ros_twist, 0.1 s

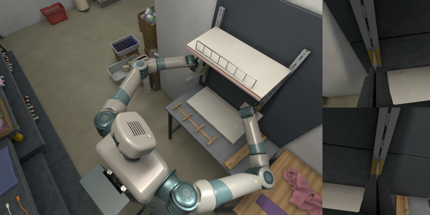R 862 -256 295, 74 -10 -67, -13 -99 0, 2. L 918 238 295, 64 -6 -77, -10 -99 0, 2. Base. Camera 15 -234 1343, 35 38 -86, 69 -72 -4

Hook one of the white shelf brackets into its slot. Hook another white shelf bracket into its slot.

right_twist: {linear: {x: 0.003, y: -0.002, z: -0.016}, angular: {x: 0.00, y: 0.00, z: 0.00}}
right_gripper: {position: 0.000}
left_twist: {linear: {x: 0.002, y: 0.000, z: -0.014}, angular: {x: 0.00, y: 0.00, z: 0.00}}
left_gripper: {position: 0.000}
cmd_vel: {linear: {x: 0.000, y: 0.000}, angular: {z: 0.00}}
